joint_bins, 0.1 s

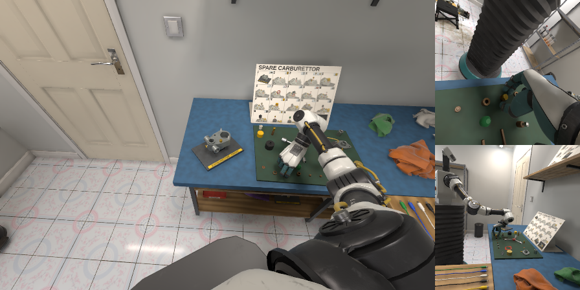R joints 16 48 65 79 -112 -122, 312 -492 27, -2 5 -100, -34 94 5, 24, tips 15 27 124, 24 67 125, 6 67 125, -10 40 66, -21 39 59. Torso joints 395. Base. Head -26 49. Camera 67 -40 694, 58 -28 -76, -43 -90 0

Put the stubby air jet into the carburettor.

128 128 128 128 128 128 37 128 128 128 128 128 128 128 128 128 128 128 128 128 128 128 128 128 128 128 128 128
